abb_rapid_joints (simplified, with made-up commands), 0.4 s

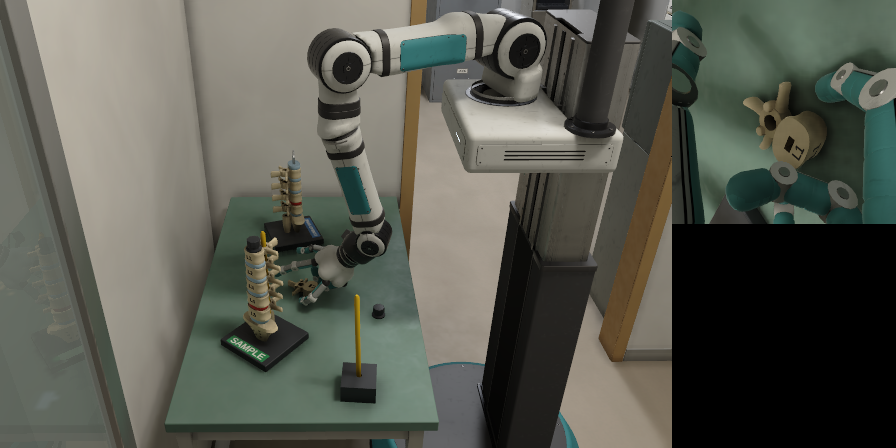R joints -19 84 113 36 -55 -129, 471 11 770, 60 -31 -74, -26 80 -54, 93, tips 0 -93 146, 47 -15 146, -12 -17 94, -29 40 147, -86 -28 147. Torso joints 888. Base. Camera 396 1250 1679, 1 -86 -51, -100 -1 0
MoveAbsJ [-18.8,83.8,113.1,36.4,-55.1,-128.9], v10, fine, tool0;
g_MoveTo 93.2;
Set_thumb [0.0,-93.3,145.9];
Set_index [46.6,-15.0,146.5];
Set_middle [-12.4,-16.7,94.0];
Set_ring [-29.3,40.1,147.0];
Set_little [-85.8,-28.0,146.7];
Set_torso [888.2];
Set_base [0.0,0.0,0.0];

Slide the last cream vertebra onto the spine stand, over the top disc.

MoveAbsJ [-18.9,84.6,112.4,36.4,-55.1,-128.8], v20, fine, tool0;
g_MoveTo 92.7;
Set_index [46.3,-14.8,146.4];
Set_middle [-12.8,-17.1,93.3];
Set_ring [-29.0,39.9,146.9];
Set_little [-85.8,-28.0,146.2];
Set_base [-0.2,-0.2,0.0];
